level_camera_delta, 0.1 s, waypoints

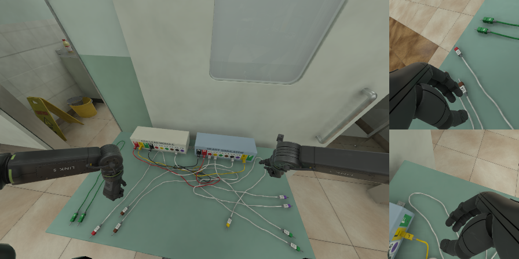R 312 524 297, -35 80 49, 84 50 -22, 19, tips 13 23 104, 20 55 106, 5 55 105, -8 34 55, -18 33 50. L -311 570 209, 12 95 28, 40 -30 87, 19, tips 12 -23 104, 20 -55 105, 5 -55 105, -8 -34 55, -18 -32 50. Base. Camera 697, 0 71 70, 100 0 0

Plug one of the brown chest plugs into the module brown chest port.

R500500500500500500501t499499500i500500500m500501500r500500499l500500498 L499506488495475500501t500500500i500500500m500500501r500500499l500500500 B500500500
